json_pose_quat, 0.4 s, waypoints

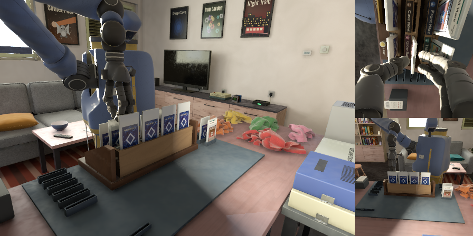R 610 -110 234, 4 1 -100, 90 43 4, 18, tips 0 -21 177, 15 19 178, -15 20 179. Base. Camera 1341 -219 436, -87 40 -28, 41 91 4
{"arm": {"position": [0.610, -0.110, 0.234], "rotation": [0.017, 0.532, 0.846, 0.015], "gripper": 0.018, "thumb": [0.000, -0.021, 0.177], "index": [0.015, 0.019, 0.178], "middle": [-0.015, 0.020, 0.179]}, "base": [0.000, 0.000, 0.000]}

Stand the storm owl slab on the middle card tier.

{"arm": {"position": [0.599, -0.079, 0.294], "rotation": [0.014, 0.439, 0.898, 0.010], "gripper": 0.016, "thumb": [0.000, -0.020, 0.177], "index": [0.015, 0.018, 0.178], "middle": [-0.015, 0.018, 0.179]}}
